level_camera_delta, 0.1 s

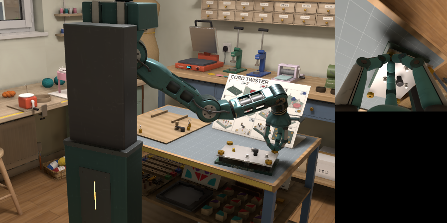R 451 581 1446, 0 100 0, -53 0 -85, 5, tips 0 -11 152, 9 5 152, -9 5 152. Base. Camera 651, 1 29 96, 100 -2 0

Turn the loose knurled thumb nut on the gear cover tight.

R500506500499555500501t500501500i501500500m500501500 B500500500
